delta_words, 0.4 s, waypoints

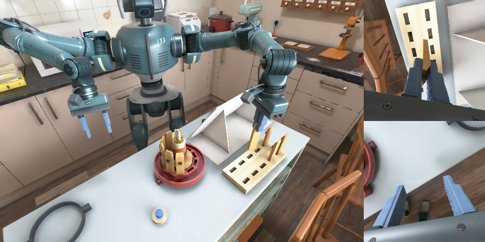R -289 414 468, 11 95 -29, -94 0 -35, 55. L 235 387 450, 0 100 0, -27 -1 96, 9. Base. Camera 617, -1 63 78, 100 2 0

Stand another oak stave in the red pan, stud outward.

R right 0 L left 146 up 7 away 16 cw 27 close 9 B500500500
